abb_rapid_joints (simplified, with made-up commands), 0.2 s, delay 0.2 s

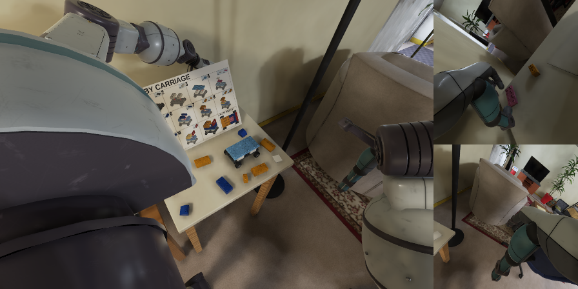R joints 56 9 -46 122 6 -115 49, 596 73 1000, 0 0 -100, 100 0 0, 119, tips 21 -14 152, 30 130 154, 6 130 155. L joints 68 80 -82 58 141 -22 -75, 594 889 786, 9 26 -96, -97 22 -3, 33, tips 23 -21 137, 24 -95 138, 9 -54 93. Torso joints 498. Base. Head 58 53. Camera 142 63 1457, 31 51 -80, 85 -52 0
T_ROB_R: MoveAbsJ [56.3,8.7,-46.1,121.9,5.7,-114.7,48.9], v10, fine, tool0;
T_ROB_R: g_MoveTo 119.0;
T_ROB_R: Set_thumb [21.3,-13.5,151.9];
T_ROB_R: Set_index [30.0,129.6,153.6];
T_ROB_R: Set_middle [5.7,130.3,154.5];
T_ROB_L: MoveAbsJ [68.2,79.9,-82.2,57.7,140.7,-22.2,-74.9], v10, fine, tool0;
T_ROB_L: g_MoveTo 32.8;
T_ROB_L: Set_thumb [23.4,-21.3,136.7];
T_ROB_L: Set_index [23.7,-94.8,138.3];
T_ROB_L: Set_middle [8.7,-54.1,93.0];
Set_torso [498.3];
Set_base [0.0,0.0,0.0];
Set_head [58.5,53.3];

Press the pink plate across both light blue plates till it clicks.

T_ROB_R: MoveAbsJ [56.3,8.8,-46.0,122.1,5.7,-114.8,48.9], v10, fine, tool0;
T_ROB_R: Set_index [30.0,129.5,153.6];
T_ROB_R: Set_middle [5.7,130.2,154.5];
T_ROB_L: MoveAbsJ [66.9,77.0,-79.3,53.5,143.0,-25.1,-80.6], v100, fine, tool0;
T_ROB_L: g_MoveTo 32.5;
T_ROB_L: Set_thumb [23.7,-21.3,136.0];
T_ROB_L: Set_index [23.6,-94.9,138.2];
T_ROB_L: Set_middle [8.7,-54.2,93.3];
Set_base [0.1,-0.1,0.0];
